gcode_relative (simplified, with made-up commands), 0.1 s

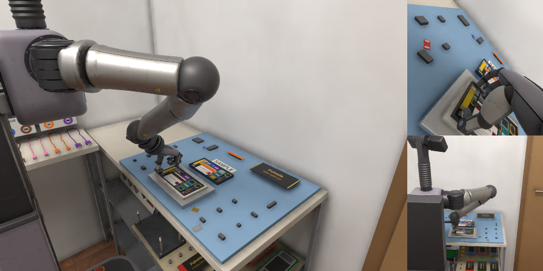R 327 -103 42, 1 6 -100, 100 0 1, 31, tips 13 10 91, 13 70 92, 5 37 54, -9 35 49. Base. Camera -28 -756 486, 56 72 -40, 78 -62 -2

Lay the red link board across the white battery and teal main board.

G91 G1 X0.0 Y-0.4 Z0.8 A0.0 B0.0 C0.0 S30.6
M100 (middle) 0.0 -0.4 1.5
